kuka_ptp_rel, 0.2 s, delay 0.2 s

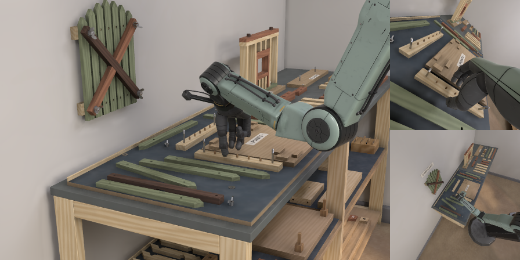R joints 45 18 89 -36 -96 69, 387 -468 62, 0 0 -100, -51 -86 0, 46, tips 20 24 149, 31 89 150, 8 89 150, -13 48 80. Torso joints 726. Base. Camera 519 1037 580, -2 -96 -29, -100 3 -2

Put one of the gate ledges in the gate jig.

PTP_REL {A1 -1.03, A2 -1.24, A3 0.58, A4 -2.59, A5 0.71, A6 1.02}
GRIP(42.3)
